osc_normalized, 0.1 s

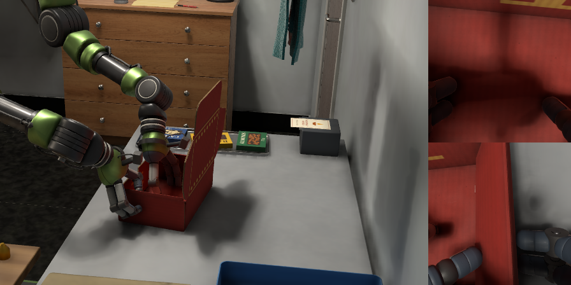R 460 -197 814, 51 3 -86, -8 -99 -8, 26, tips 0 -22 129, 12 21 130, -12 21 131. L 497 -67 800, 26 -2 -97, -13 -99 -2, 82, tips 0 49 145, 12 -48 147, -12 -51 144. Camera 769 -1384 1486, -11 92 -38, 99 14 3

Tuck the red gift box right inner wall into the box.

[0.000, -0.003, -0.010, -0.043, -0.014, -0.028, 0.55, 0.000, 0.000, 0.000, 0.000, 0.000, 0.000, 0.000, 0.011, 0.001, 0.000, 0.000, 0.000, 0.000, 0.000, 0.000, -0.27, 0.000, 0.000, 0.000, 0.000, 0.000, 0.000, 0.000, 0.000, 0.000]
